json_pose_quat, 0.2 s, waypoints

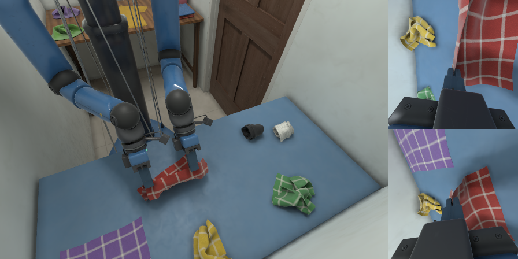R 525 15 861, 56 3 -83, -83 -4 -56, 3. L 517 170 860, 56 3 -83, -83 -4 -56, 2. Base. Camera 786 62 1444, -57 22 -79, 33 94 2
{"right": {"position": [0.525, 0.015, 0.861], "rotation": [0.213, -0.693, 0.659, -0.201], "gripper": 0.003}, "left": {"position": [0.517, 0.170, 0.860], "rotation": [0.215, -0.694, 0.658, -0.202], "gripper": 0.002}, "base": [0.000, 0.000, 0.000]}

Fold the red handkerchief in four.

{"right": {"position": [0.508, 0.016, 0.887], "rotation": [0.192, -0.696, 0.666, -0.186], "gripper": 0.006}, "left": {"position": [0.501, 0.171, 0.886], "rotation": [0.194, -0.699, 0.664, -0.180], "gripper": 0.005}}
